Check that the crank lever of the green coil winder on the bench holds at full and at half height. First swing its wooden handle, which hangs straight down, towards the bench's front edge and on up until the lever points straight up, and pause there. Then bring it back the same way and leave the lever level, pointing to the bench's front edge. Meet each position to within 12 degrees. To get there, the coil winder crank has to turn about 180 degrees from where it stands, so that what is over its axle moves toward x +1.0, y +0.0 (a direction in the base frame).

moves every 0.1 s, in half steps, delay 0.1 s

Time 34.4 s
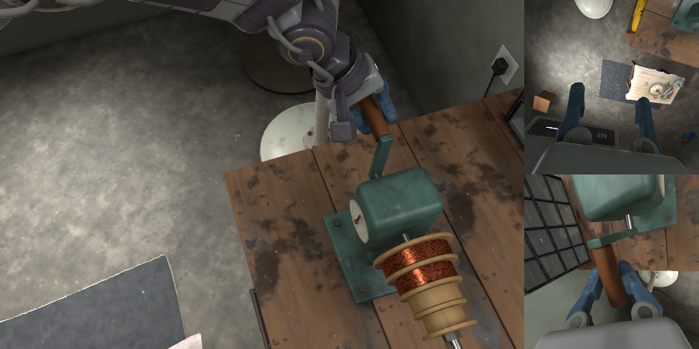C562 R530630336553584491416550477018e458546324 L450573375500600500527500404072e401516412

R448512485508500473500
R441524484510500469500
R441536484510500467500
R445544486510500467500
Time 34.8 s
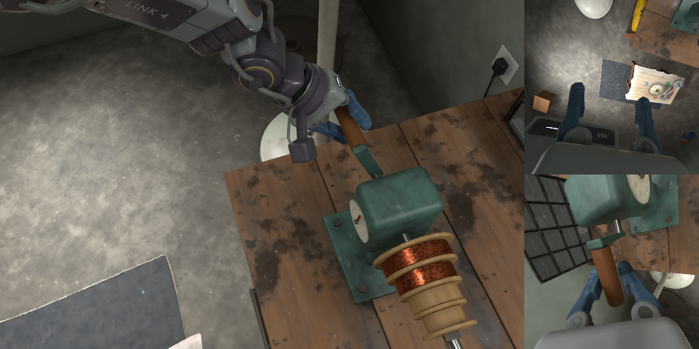C562 R522632334567574495427565480018e456541318 L450573375500600500527500404072e401516412

R453554487510500467500
R460558491510500467500
R471562491508500468500e525568513
R478560495509500471500
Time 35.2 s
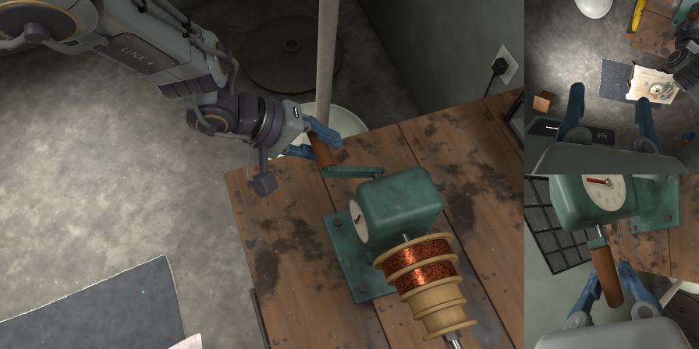C562 R514640332581559499442580484018e458547316 L450573375500600500527500404072e401516412

R490552498507500475500
R498542499505500478500
R502528501504500486500
R502516501503500493500
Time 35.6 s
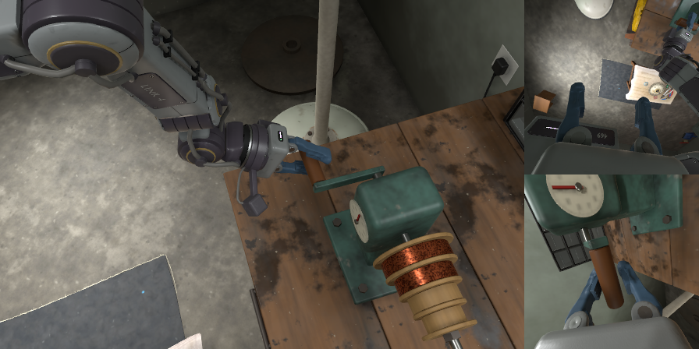C562 R512649331589546501454588487018e462559319 L450573375500600500527500404072e401516412

R502506501
hold
hold
R500500500500500500516
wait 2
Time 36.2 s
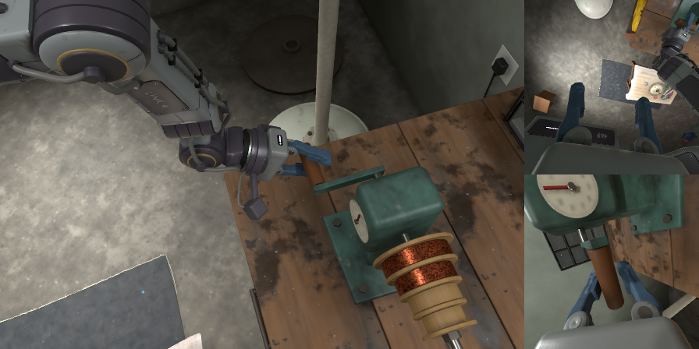C562 R512650331590544501456589488018e462562319 L450573375500600500527500404072e401516412

hold
hold
hold
R489494499499500502538
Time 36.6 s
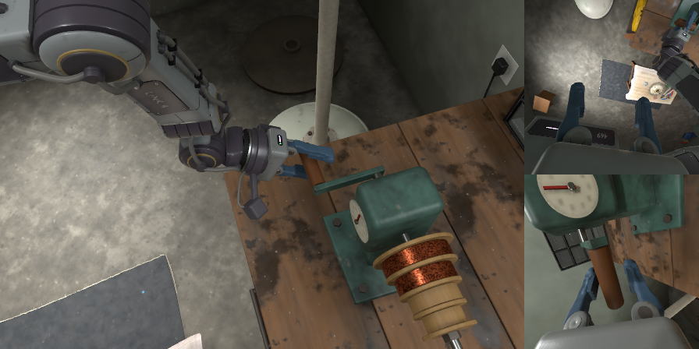C562 R512650331590544501456589488034e462562319 L450573375500600500527500404072e401516412

R470484499497500507500
R444468498494500517500
R419450500491500529500e483430455
R407436502489500539500e473414453
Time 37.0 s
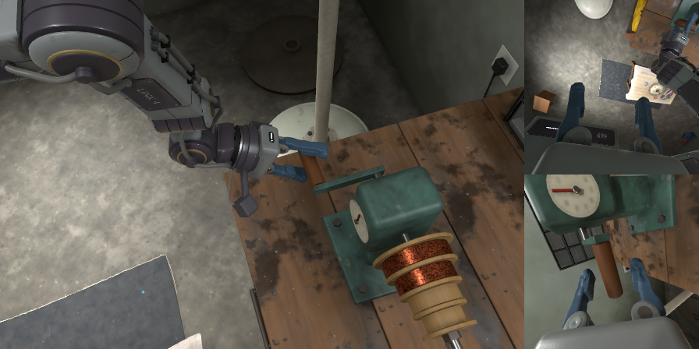C562 R508647331588548501452587487055e461558316 L450573375500600500527500404072e401516412

R403426504489500543500e464406464
R415426503488500541500
R431434502490500533500
R453454501492502523500
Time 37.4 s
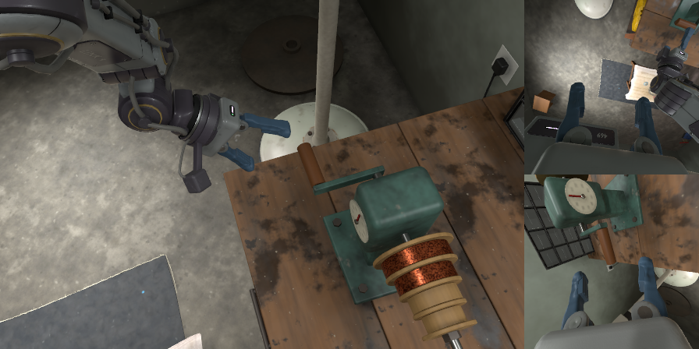C562 R491635332573568498433572482072e456543309 L450573375500600500527500404072e401516412

R476476500
hold
hold
hold
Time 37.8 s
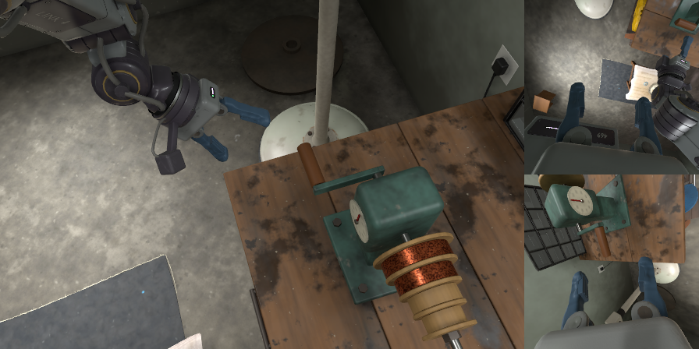C562 R485629332566575495426564480072e452535309 L450573375500600500527500404072e401516412

hold
hold
hold
hold
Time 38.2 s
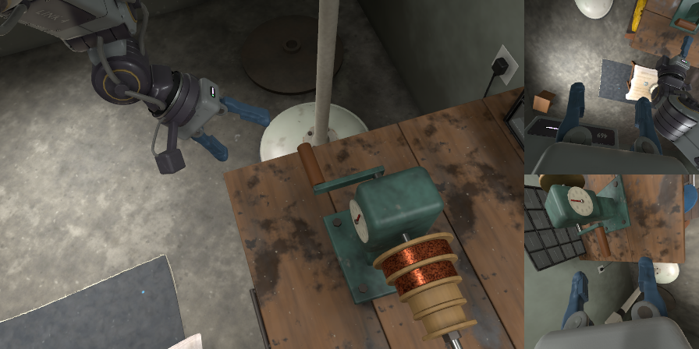C562 R485629332566575495426564480072e452535309 L450573375500600500527500404072e401516412

hold
hold
hold
hold
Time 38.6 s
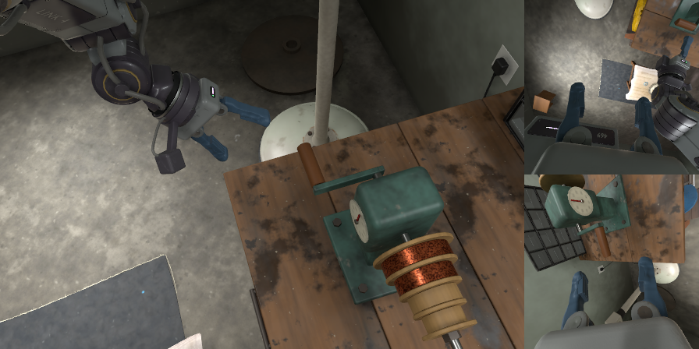C562 R485629332566575495426564480072e452535309 L450573375500600500527500404072e401516412

done
